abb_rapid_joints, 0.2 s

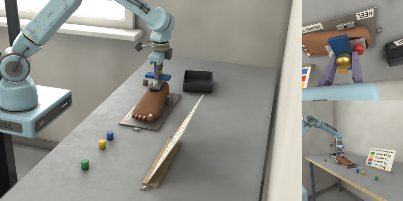R joints -31 37 -32 85 0 75 -26, 610 114 121, 0 0 -100, 0 100 0, 34. Torso joints 430. Camera 1025 -1303 667, -27 87 -41, 95 31 2
MoveAbsJ [-31.3,37.4,-31.8,84.8,-0.2,75.2,-25.8], vmax, fine, tool0;
g_MoveTo 33.6;
Set_torso [430.2];

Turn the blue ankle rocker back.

MoveAbsJ [-31.4,37.4,-31.9,84.8,-0.1,75.2,-25.4], vmax, fine, tool0;
g_MoveTo 27.7;
